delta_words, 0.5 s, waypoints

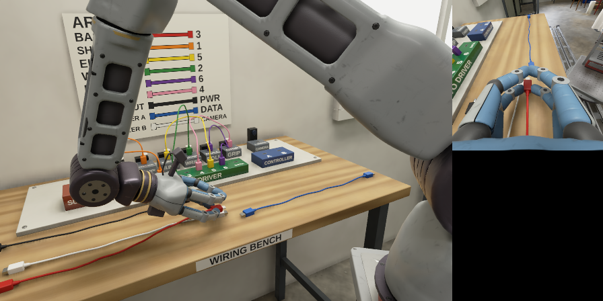R -36 321 580, 77 46 44, 46 9 -88, 0, tips 18 -2 146, 18 6 148, -18 12 146, -18 -13 146. Camera 376, -1 34 94, 100 4 0

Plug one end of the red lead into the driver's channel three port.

R right 57 up 37 away 30 tipaway 7 cw 21 tipleft 26t500531478i500456465m500459471r500541471
